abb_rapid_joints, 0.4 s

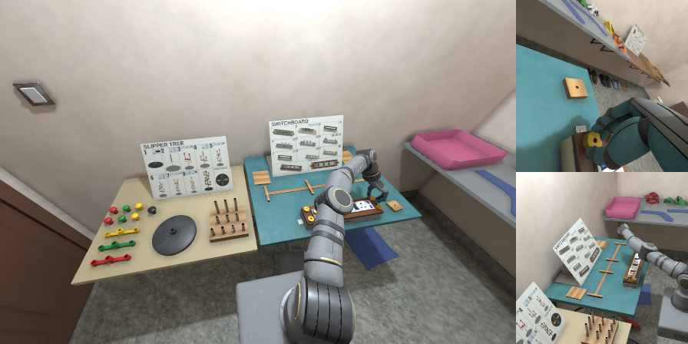R joints 23 82 -72 36 33 82 86, 406 -456 69, 0 0 -100, -76 -65 0, 16, tips 11 24 104, 21 53 106, 5 53 105. Torso joints 519. Base. Head -10 44. Camera 21 143 695, 71 -12 -69, -17 -98 0
MoveAbsJ [23.2,81.9,-71.8,36.3,33.3,82.0,85.9], vmax, fine, tool0;
g_MoveTo 16.0;
Set_thumb [11.2,24.2,104.4];
Set_index [20.6,53.1,106.0];
Set_middle [4.7,52.6,105.3];
Set_torso [518.7];
Set_base [0.0,0.0,0.0];
Set_head [-9.9,43.9];

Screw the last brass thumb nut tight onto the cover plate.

MoveAbsJ [18.2,79.6,-71.4,46.0,32.9,74.5,78.5], vmax, fine, tool0;
g_MoveTo 0.9;
Set_thumb [13.7,32.2,102.4];
Set_index [19.1,47.6,104.0];
Set_middle [4.7,49.1,103.8];
Set_base [0.2,-0.2,0.0];
